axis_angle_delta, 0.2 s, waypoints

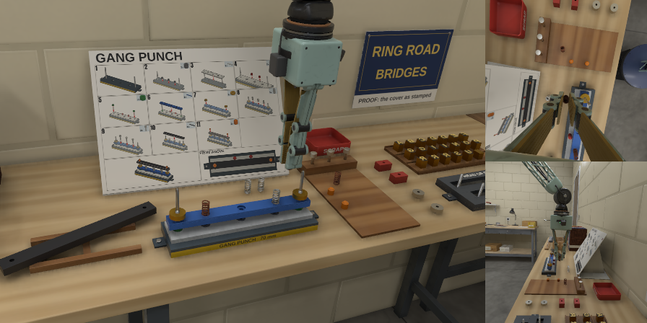R 855 248 115, -1 1 -100, -100 0 1, 13. Camera 142 645 533, 81 -33 -48, -35 -94 6

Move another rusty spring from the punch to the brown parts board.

position: 1.4 -5.4 -0.9; rotation: -0.74 -0.67 -0.06 0.8; gripper: 0.0
